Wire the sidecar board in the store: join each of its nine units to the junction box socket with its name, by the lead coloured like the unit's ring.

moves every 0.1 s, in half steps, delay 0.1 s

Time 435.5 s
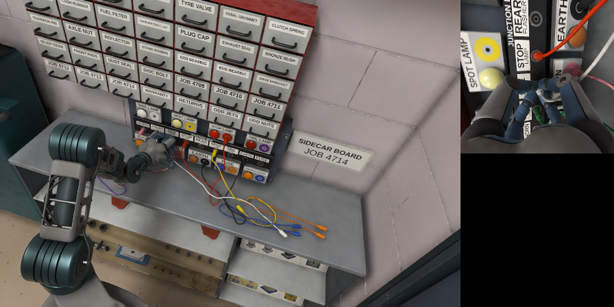C545 R468701462539521590431571513007t500490654i516500656m500516657r488500655e430626371

R498502499
R500502498
R500502498
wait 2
Rt500494497i508500499m500508499r492500500
Rt500489497
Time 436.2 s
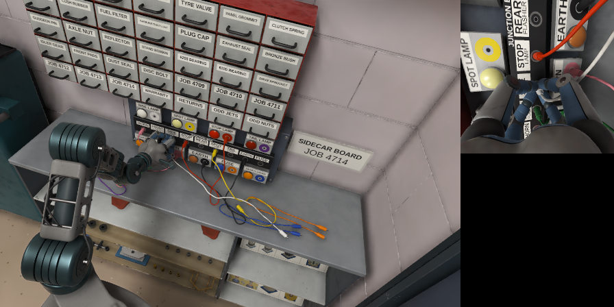C545 R468701462539520590431571514007t500490654i516500656m500516657r488500656e430626371

Rt500489497i508500499m500508499r492500500
Rt500487498i506500500m500509500r492500499
Rt500491503i501500501m500505501r495500501
Rt500495505i499500502m500502501r497500502
Rt500499506i498500502r500500502
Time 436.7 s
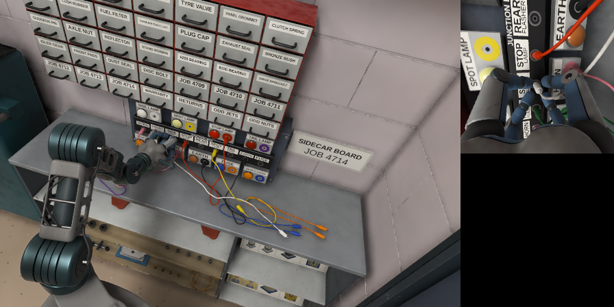C545 R467701461539521590431571514032t500475651i524500656m500526656r478500655e430626371

Rm500500501
Rm500500501r501500501
hold
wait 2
R496500483
R489500464
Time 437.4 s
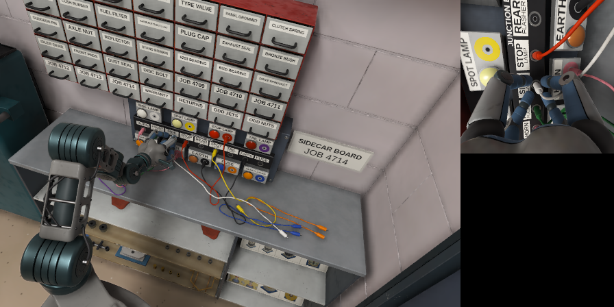C545 R468701461539521590431571514033t500474657i523500658m500526657r478500658e430626370

R483500440
R479498425
R481490414498504509500e476472436
R486480409495508520500e484450411
R494464399492512535500e495428369
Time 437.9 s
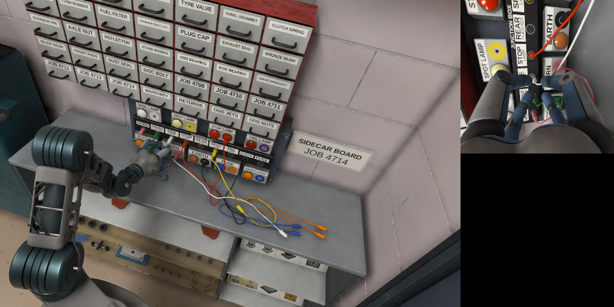C545 R463700443539523589428568514033t500474657i523500658m500526657r478500658e425619356

R500454391489518548500e492424327
R513454388487522557500e480444309
R531460391488524559500e465470332
R566478416488530552500e473490400
R601496440486534545500e500500473
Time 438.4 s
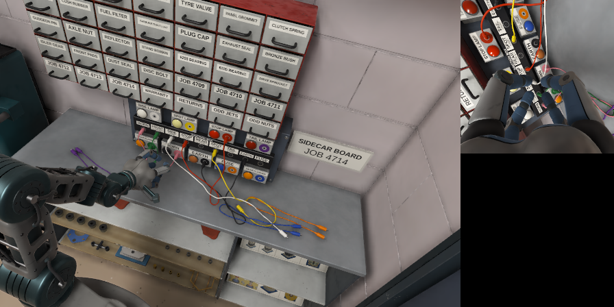C545 R468690414539549578409531526033t500474657i523500658m500526657r478500658e420607316

R625514463484538537500e527504524
R633522473485538532500
R634526477487538530500
R634524477488538528500
R632524478488538528500
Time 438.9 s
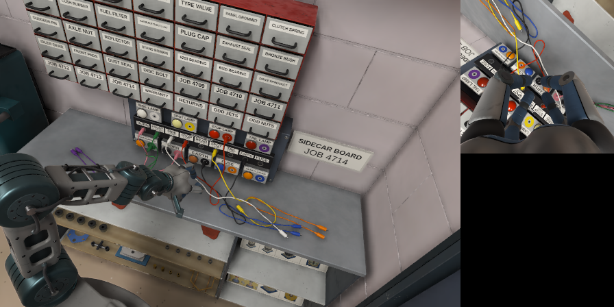C545 R498695405542570558415509551033t500474657i523500658m500526657r478500658e429608325

R633524480487538530500
R635526479487538530500
R634526477488538528500
R634526477488538528500
R637526479488538528500
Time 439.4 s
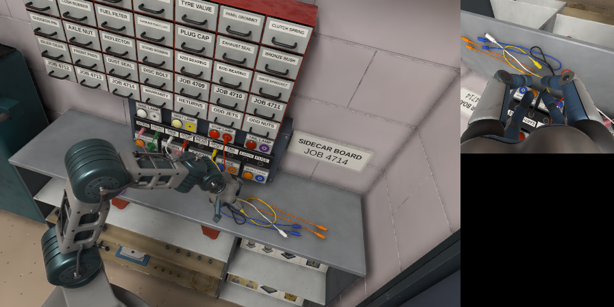C545 R537703398536588532440496580033t500474657i523500658m500526657r478500658e462614345

R637526479488536528500
R636526477488536528500
R634526477488538528500
R634526477490538527500e655578526
R623524480492532525500
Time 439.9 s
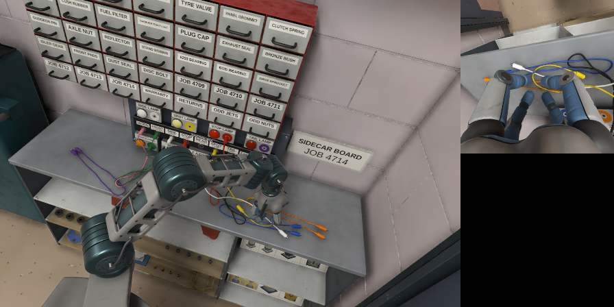C545 R570710393521597512470494595033t500474657i523500658m500526657r478500658e494625355

R607520482493528520500
R581514486493522514500
R559510490497516511500
R548508492498512509500
R546508493498510507500
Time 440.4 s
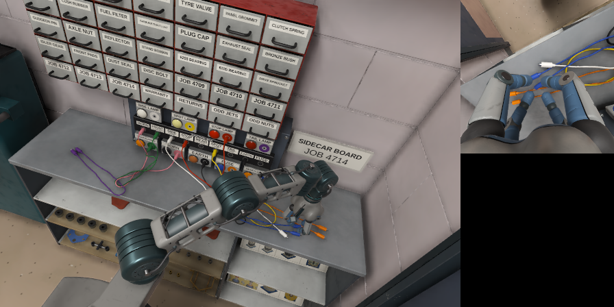C545 R594715388504600502494499600033t500474657i523500658m500526657r478500658e526644357

R530506495499506504500
R510502498500502502500
hold
hold
hold
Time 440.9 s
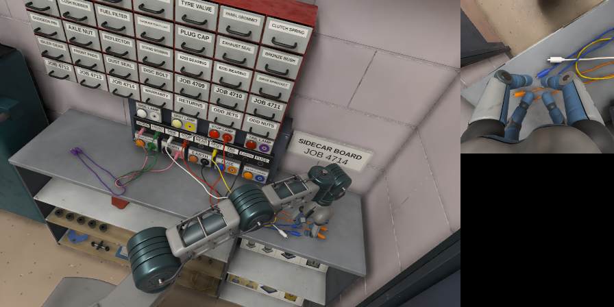C545 R600716387500600500500500600033t500474657i523500658m500526657r478500658e536651355

B507500500
B519500500
B526500500
B522500500
hold
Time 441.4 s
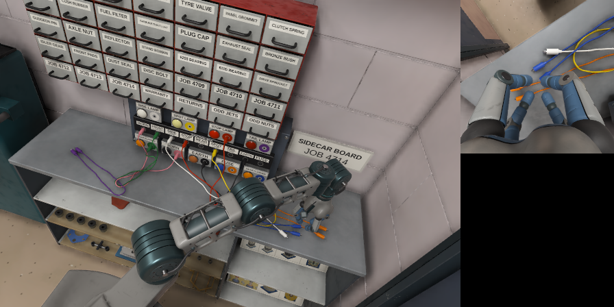C545 R603716395500600500499500600033t500474657i523500658m500526657r478500658e538651364

hold
hold
R500500502
hold
hold
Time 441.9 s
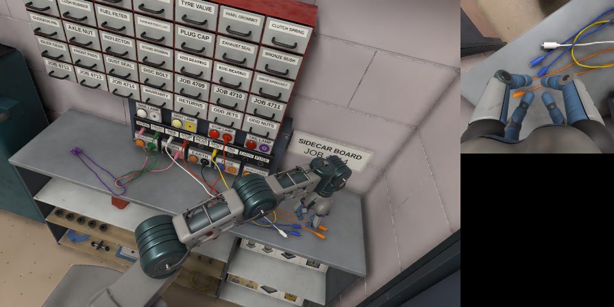C545 R603716396500600500499500600033t500474657i523500658m500526657r478500658e538651364

hold
R488510501t500501500i514500505m500498500r486500504
R476520502t500504500i589500491m500495500r411500491
R467526502i600500480r400500480
R465530500t500504500m500495500
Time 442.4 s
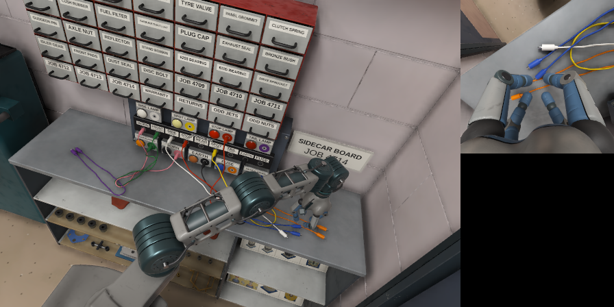C545 R600719396500600501499499600028t500476657i565500665m500524657r436500665e534648365

R463532501t500504500m500495500
R464532503t500502500m500499500
R476528502t500506497i503500498m500490495r498500498
R485526499t500502500i502500498m500499500r498500498
R496526499t500505498i499500500m500490496r501500500
